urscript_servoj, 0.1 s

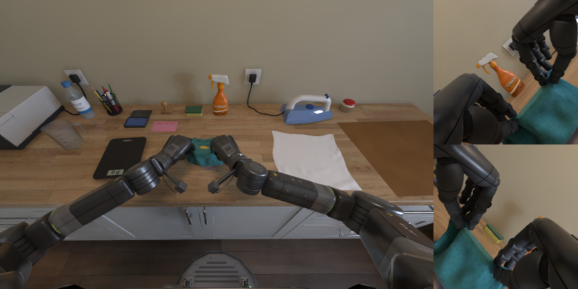R joints 42 32 -71 119 -13 -55 61, 471 6 1006, 57 21 -79, 68 42 60, 1, tips 15 34 125, 23 49 125, 4 52 126, -13 47 122, -27 49 109. L joints 27 46 -51 124 -3 -42 49, 470 100 1007, 57 -21 -80, -68 42 -60, 0, tips 17 -39 125, 22 -53 127, 4 -50 125, -12 -47 122, -28 -49 110. Torso joints 391. Base. Head 0 48. Camera 70 1 1481, 67 0 -74, 0 -100 0
servoj([0.7379, 0.5624, -1.2440, 2.0689, -0.2290, -0.9663, 1.0658]) # right
rq_move(252) # right
set_thumb([0.015, 0.034, 0.125]) # right
set_index([0.023, 0.049, 0.125]) # right
set_middle([0.004, 0.052, 0.126]) # right
set_ring([-0.013, 0.047, 0.122]) # right
set_little([-0.027, 0.049, 0.109]) # right
servoj([0.4694, 0.8056, -0.8935, 2.1629, -0.0475, -0.7307, 0.8533]) # left
rq_move(255) # left
set_thumb([0.017, -0.039, 0.125]) # left
set_index([0.022, -0.053, 0.127]) # left
set_middle([0.004, -0.050, 0.125]) # left
set_ring([-0.012, -0.047, 0.122]) # left
set_little([-0.028, -0.049, 0.110]) # left
set_torso([0.391])
set_base([0.000, 0.000, 0.0000])
set_head([-0.0014, 0.8355])

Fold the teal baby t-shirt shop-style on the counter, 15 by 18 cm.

servoj([0.6828, 0.5664, -1.2540, 2.0936, -0.2936, -0.9762, 1.0793]) # right
rq_move(255) # right
set_thumb([0.018, 0.059, 0.115]) # right
set_index([0.020, 0.036, 0.119]) # right
set_middle([0.004, 0.045, 0.122]) # right
set_little([-0.028, 0.050, 0.109]) # right
servoj([0.3889, 0.8066, -0.8790, 2.1871, -0.1268, -0.7187, 0.8743]) # left
set_thumb([0.018, -0.063, 0.115]) # left
set_index([0.019, -0.039, 0.121]) # left
set_middle([0.004, -0.045, 0.123]) # left
set_little([-0.028, -0.049, 0.109]) # left
set_base([0.000, 0.000, 0.0001])
set_head([-0.0044, 0.8336])
